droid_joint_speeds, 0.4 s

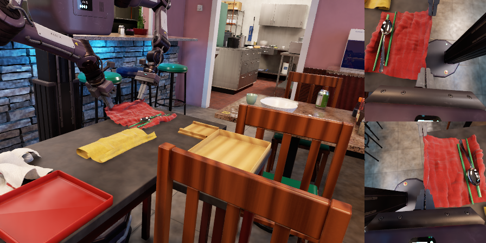R joints 55 39 -112 127 -29 -37 -124, 194 28 57, 0 51 -86, 100 0 0, 2. L joints 57 93 -115 131 -28 -4 -161, 201 221 58, 1 -50 -87, -100 -1 -1, 2. Torso joints 809. Base. Camera 987 -743 379, -47 82 -33, 85 52 8

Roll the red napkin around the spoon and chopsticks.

[-0.14, -0.05, -0.12, -0.14, 0.26, -0.05, -0.24, 0.97, -0.15, -0.15, -0.11, -0.15, 0.25, -0.03, -0.11, 0.97, 0.000, 0.000, 0.000, 0.000]
